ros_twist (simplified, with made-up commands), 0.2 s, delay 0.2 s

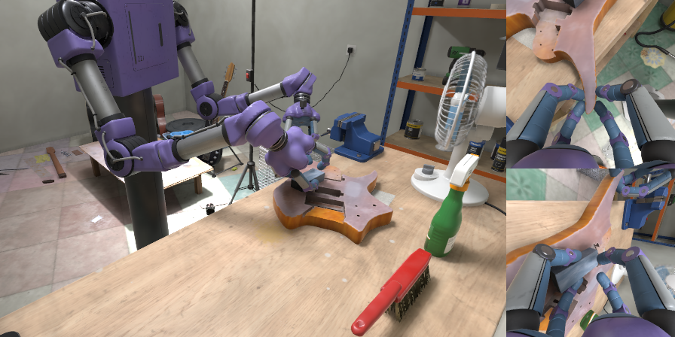R 701 -160 82, 39 64 -67, 85 4 53, 47, tips 0 -37 178, 29 0 175, 0 30 175, -40 3 178. L 627 72 28, 14 -57 -81, -57 -71 41, 26, tips 0 25 175, 22 -6 174, 3 -20 174, -20 1 174. Camera 808 -1003 504, -28 85 -45, 95 32 2

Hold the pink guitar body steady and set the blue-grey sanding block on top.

right_twist: {linear: {x: -0.004, y: 0.001, z: 0.021}, angular: {x: 0.00, y: 0.00, z: 0.00}}
right_gripper: {position: 0.052}
right_thumb: {thumb_x: 0.000, thumb_y: -0.013, thumb_z: 0.002}
right_index: {index_x: 0.011, index_y: 0.000, index_z: 0.001}
right_middle: {middle_x: 0.000, middle_y: 0.009, middle_z: -0.001}
right_ring: {ring_x: -0.016, ring_y: 0.009, ring_z: 0.002}
left_twist: {linear: {x: 0.000, y: 0.000, z: 0.000}, angular: {x: 0.00, y: 0.00, z: 0.00}}
left_gripper: {position: 0.011}
left_thumb: {thumb_x: 0.000, thumb_y: 0.000, thumb_z: 0.000}
left_index: {index_x: 0.000, index_y: 0.000, index_z: 0.000}
left_middle: {middle_x: 0.000, middle_y: 0.000, middle_z: 0.000}
left_ring: {ring_x: 0.000, ring_y: 0.000, ring_z: 0.000}
